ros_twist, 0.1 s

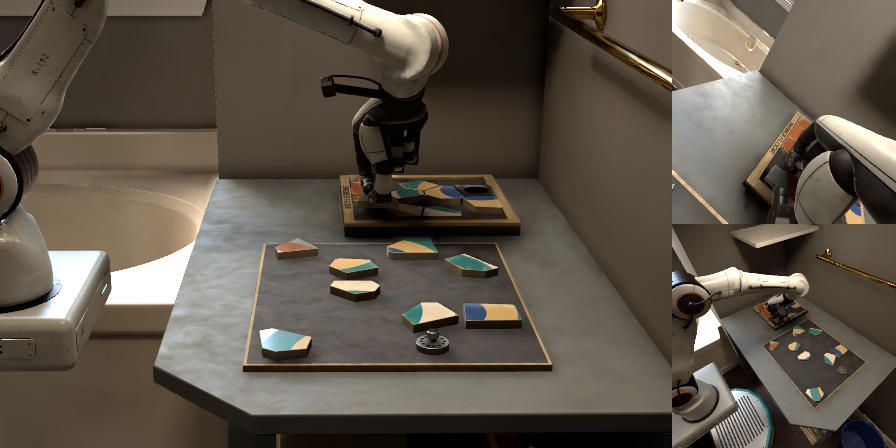R 607 138 52, 0 -1 -100, -15 99 -1, 13, tips 24 43 155, 25 90 156, 9 64 89, -14 61 79, -31 59 72. Base. Camera 521 -1418 535, 2 95 -32, 100 -2 0

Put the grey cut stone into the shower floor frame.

twist: {linear: {x: 0.002, y: 0.013, z: -0.009}, angular: {x: 0.00, y: 0.00, z: 0.00}}
gripper: {position: 0.000}
thumb: {thumb_x: 0.000, thumb_y: 0.000, thumb_z: 0.000}
index: {index_x: 0.000, index_y: 0.000, index_z: 0.000}
middle: {middle_x: 0.000, middle_y: 0.000, middle_z: 0.000}
ring: {ring_x: 0.000, ring_y: 0.000, ring_z: 0.000}
little: {little_x: 0.000, little_y: 0.000, little_z: 0.000}
cmd_vel: {linear: {x: 0.000, y: 0.000}, angular: {z: 0.00}}
